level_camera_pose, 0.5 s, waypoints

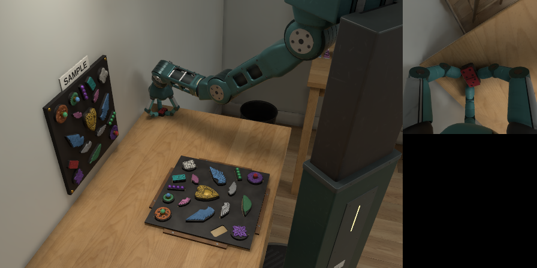R -160 906 1311, -5 100 2, 22 3 -98, 33, tips 0 -27 136, 21 12 136, -21 12 136. Base. Camera 906, 0 61 79, 100 0 0
R460726578495600502522503402033t500500500i500500500m500500500 B500500500

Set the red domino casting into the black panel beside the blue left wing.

R465726576495600502522503402027t500502499i497498499m504497499
